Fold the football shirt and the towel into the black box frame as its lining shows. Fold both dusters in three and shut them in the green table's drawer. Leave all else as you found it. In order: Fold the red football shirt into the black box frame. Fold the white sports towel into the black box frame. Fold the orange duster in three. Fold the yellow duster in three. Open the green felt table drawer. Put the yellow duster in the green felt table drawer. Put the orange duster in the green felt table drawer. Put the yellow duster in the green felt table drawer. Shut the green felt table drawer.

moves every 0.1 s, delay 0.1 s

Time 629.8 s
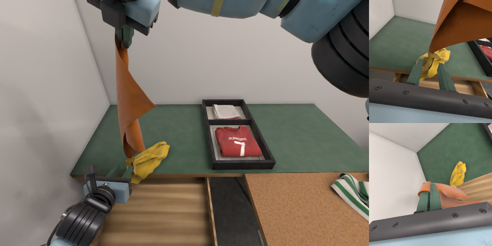C540 R468526352469578555586547481002e552510296 L452620334507538592600500493033e414627220 E500540

R500498499496514510500
R501497499496513510500
R501497499496513510500
R501498500495514509500
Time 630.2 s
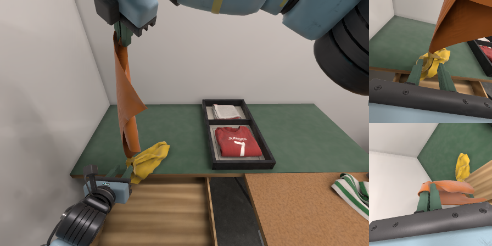C540 R468525351470577556573557461002e553509296 L452620334507538592600500493033e414627220 E500540

R501497500495514509500
R501497499496513510500
R501500498496513509500
R501500499495514509500e500496498
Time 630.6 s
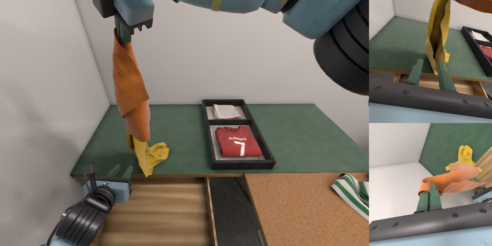C540 R468524351470577557554563444002e553509296 L452620334507538592600500493033e414627220 E500540

R500499500495514509500
R500498500496513509500
R500499499495513509500
R501499499495514510500
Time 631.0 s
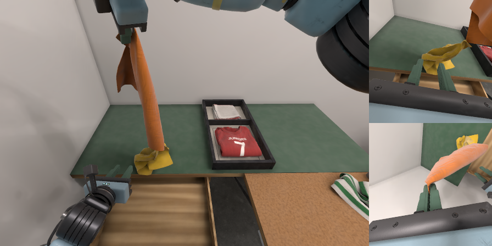C540 R468524351471577557535564432002e553508295 L452620334507538592600500493033e414627220 E500540

R500499499496514510500
R500499499496513509500
R500499499495513509500
R500499500495513509500
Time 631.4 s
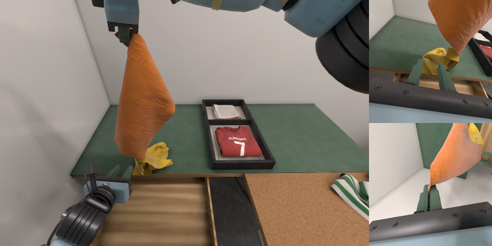C540 R468523351472576558508562422002e552509295 L452620334507538592600500493033e414627220 E500540

R500499500497508505500
hold
hold
hold
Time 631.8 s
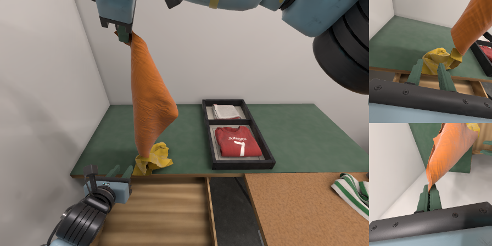C540 R468523351472577558496559419002e552509295 L452620334507538592600500493033e414627220 E500540

hold
hold
hold
hold
